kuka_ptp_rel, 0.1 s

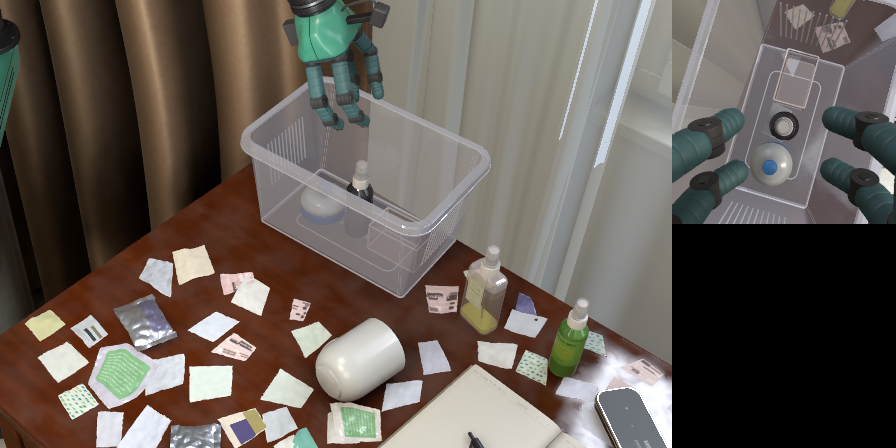R joints -88 42 81 -15 35 122, 124 654 228, 16 38 -91, 92 -40 -1, 46, tips 19 -31 147, 18 31 146, -18 31 146, -18 -32 146. Torso joints 782. Camera 1154 497 1014, -71 10 -69, 9 99 5

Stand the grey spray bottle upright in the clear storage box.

PTP_REL {A1 0.01, A2 -0.80, A3 0.19, A4 0.10, A5 0.22, A6 -0.57}
GRIP(46.6)
